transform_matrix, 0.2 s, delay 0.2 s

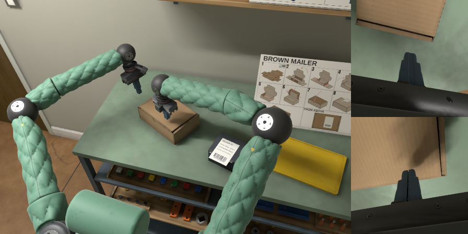R 719 75 1051, 11 3 -99, -46 -89 -7, 0. L 837 262 1061, -9 -18 -98, -88 47 -1, 0. Base. Camera -196 -347 2100, 64 26 -73, 31 -95 -7
right matrix: 0.882 -0.460 0.106 0.719 -0.465 -0.885 0.027 0.075 0.082 -0.073 -0.994 1.051; gripper: 0.000
left matrix: -0.459 -0.884 -0.086 0.837 -0.865 0.467 -0.182 0.262 0.201 -0.009 -0.980 1.061; gripper: 0.000
base: 0.000 0.000 0.000

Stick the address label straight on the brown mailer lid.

right matrix: 0.880 -0.459 0.125 0.722 -0.464 -0.886 0.011 0.086 0.106 -0.067 -0.992 1.024; gripper: 0.005
left matrix: -0.460 -0.884 -0.083 0.835 -0.866 0.467 -0.180 0.260 0.198 -0.010 -0.980 1.063
